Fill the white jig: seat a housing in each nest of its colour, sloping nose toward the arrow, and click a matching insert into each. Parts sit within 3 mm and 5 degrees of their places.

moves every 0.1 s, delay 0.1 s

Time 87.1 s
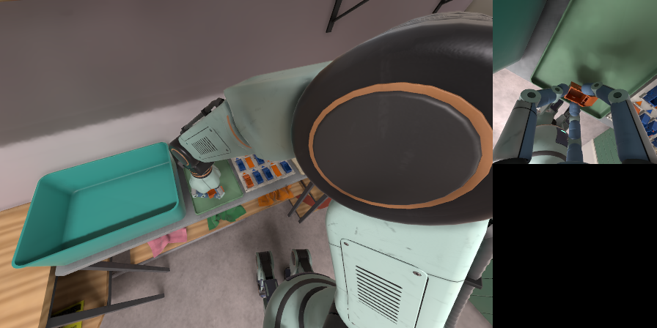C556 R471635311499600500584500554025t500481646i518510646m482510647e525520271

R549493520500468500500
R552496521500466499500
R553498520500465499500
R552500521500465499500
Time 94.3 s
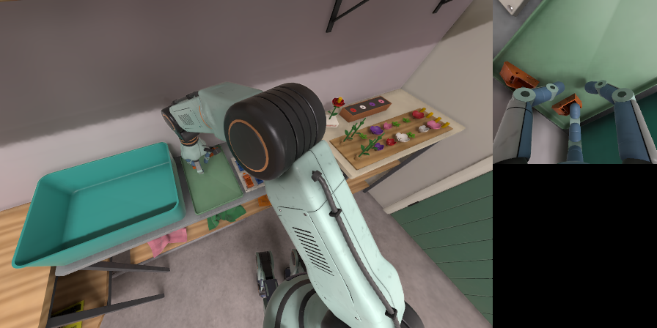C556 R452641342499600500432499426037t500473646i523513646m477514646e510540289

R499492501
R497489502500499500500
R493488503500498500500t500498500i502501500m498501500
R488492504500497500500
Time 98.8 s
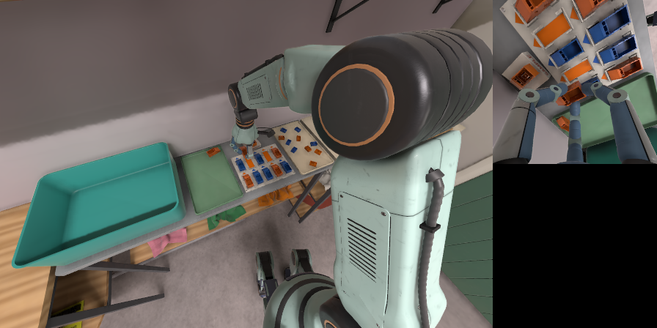C556 R504631353499600500439500421026t500478647i518510647m483510647e536525285

R550506506
R542509504500499500500
R531511503
R517511502
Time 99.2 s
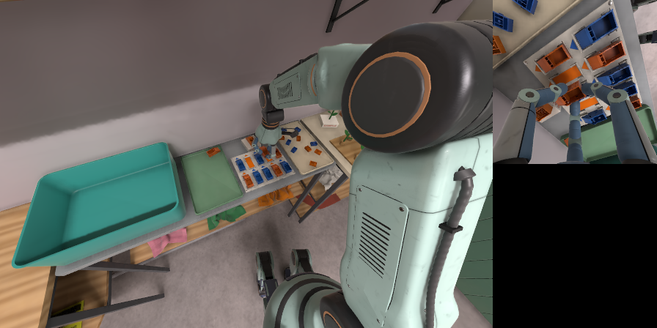C556 R520634355499600500440500420026t500478647i518510647m483510647e542524286

R506511501500500499500
R502507500
hold
hold
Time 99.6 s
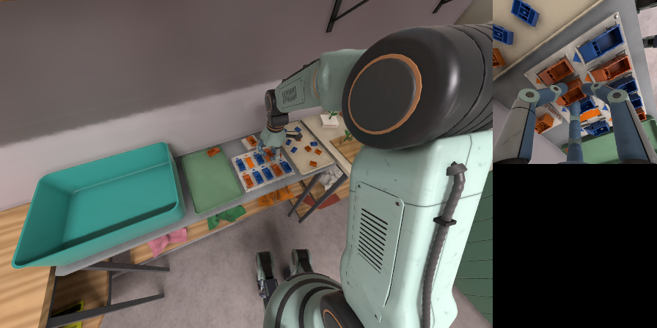C556 R524637356500600500440500420026t500478647i518510647m483510647e543525287

hold
hold
R499503500500500499500
R499506500501499499500
R499507500
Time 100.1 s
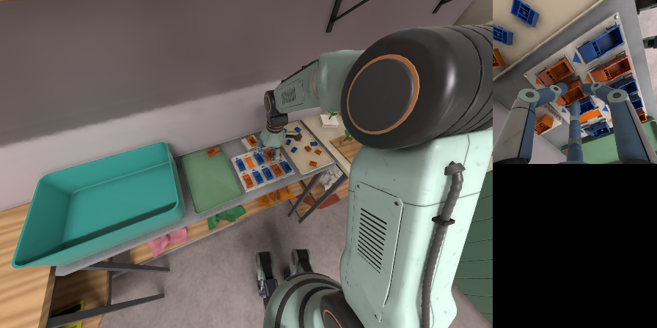C556 R523638356501600500440501420026t500478647i518510647m483510647e543525288

R500506500
R500505500
R500503500
R500502500
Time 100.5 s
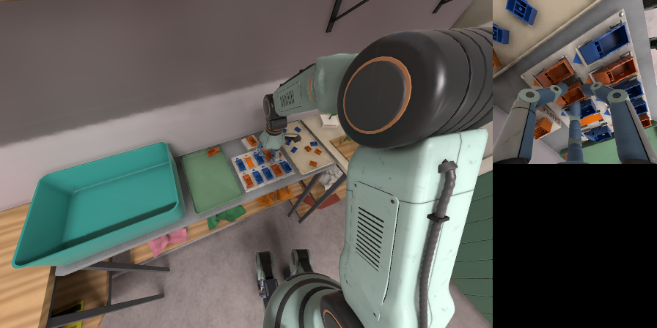C556 R523640356501600501441501420025t500478647i517510646m483510647e542526288

hold
hold
R500501500t500504499i496498499m504497498
R500502500t500501499i499499499m501499499
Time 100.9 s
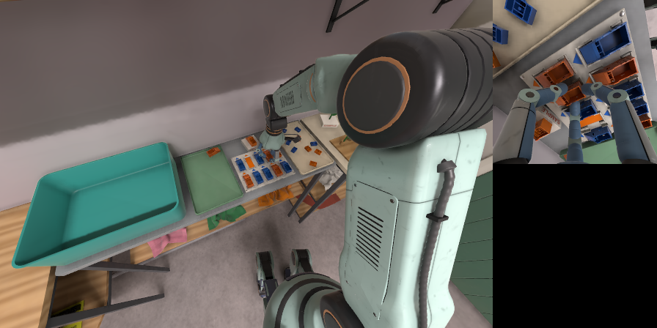C556 R523641356500600501441501420026t500478647i518510647m483510647e542526289

R500500500t500499500i501500500m499501500
R500497500t500497500i503502500m497502500
R500493500
R499489500
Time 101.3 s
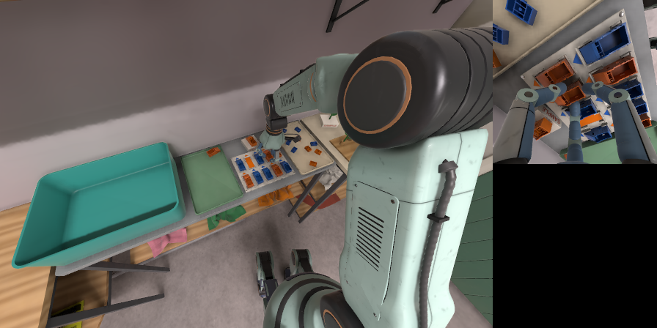C556 R523640356500600501441501420031t500475647i520512647m480511647e542525288

R496486501m498501500
R491486501t500498500i503501500m497502500
R480489501501499500500
R468494502502498501500i502501500m498501500
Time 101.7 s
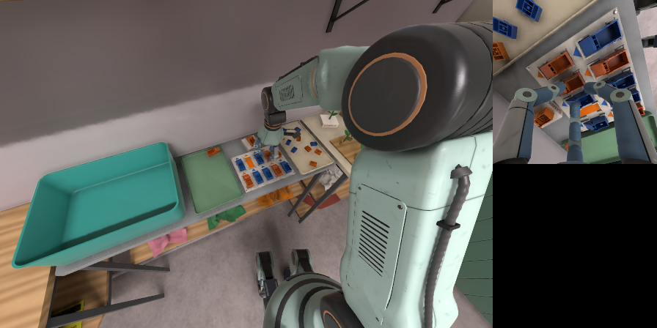C556 R520634356500600502441501420035t500474647i522513647m478513647e542524286

R456497503502498501500
R449499503502498501500
R446500503503498502500
R446500503503497502500
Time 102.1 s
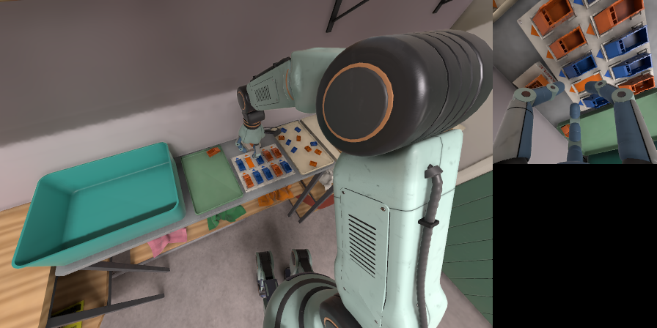C556 R501633357499600505443503418037t500473647i523513647m477513647e536526287

R446501503503497502500
R446502503503497502500
R448502503503497502500
R451503503503498502500
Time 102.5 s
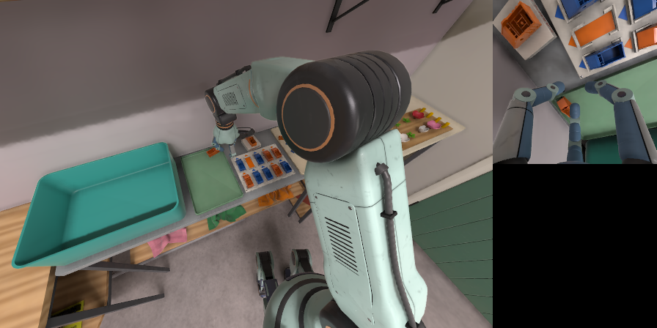C556 R478633358497600509447506416037t500473647i523513647m477513647e526531289

R457504503503498502500
R466505502
R479506502502499501500
R490507501
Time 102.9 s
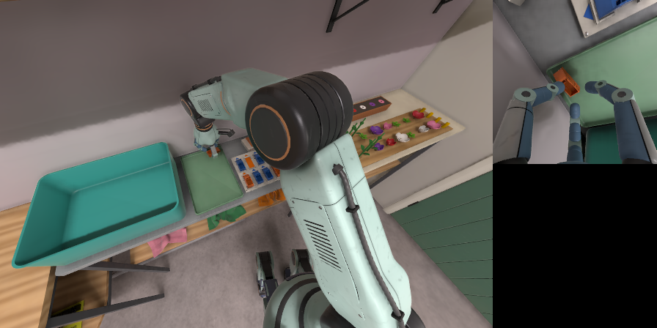C556 R461635358495599512449508414037t500473647i523513647m477513647e516538291

R497504500
hold
hold
R500500500
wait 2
R500505500500500501500
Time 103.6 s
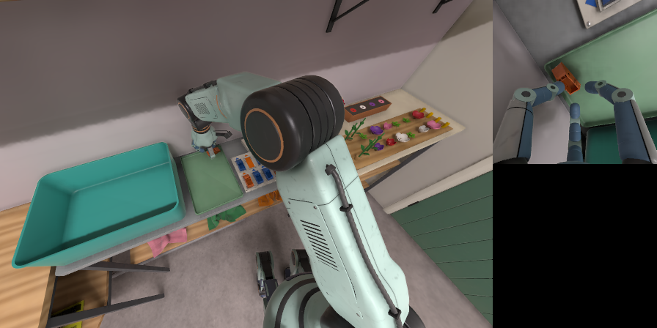C556 R459637358494599513449508414037t500473647i523513647m477513647e515539292

R500510500
R500510500
R501508500
R501504498
